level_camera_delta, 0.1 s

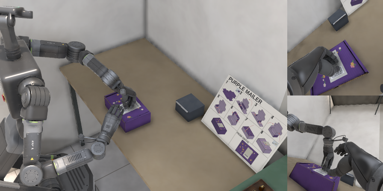R -153 1229 1228, 23 35 91, 28 -92 28, 67, tips 15 5 125, 21 88 126, 4 88 126, -12 89 122, -27 87 110. L -87 1291 1343, -7 99 -14, -85 -14 -51, 11, tips 15 -34 124, 21 -60 126, 4 -60 126, -13 -60 122, -27 -62 109. Base. Camera 2166, 0 67 74, 100 0 0

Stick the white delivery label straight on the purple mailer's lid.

R500500500500500500499t500500500i500500500m500500500r500500500l499503499 L493498511494499497501t500499500i500500500m501500500r500499500l500500500 B500500500
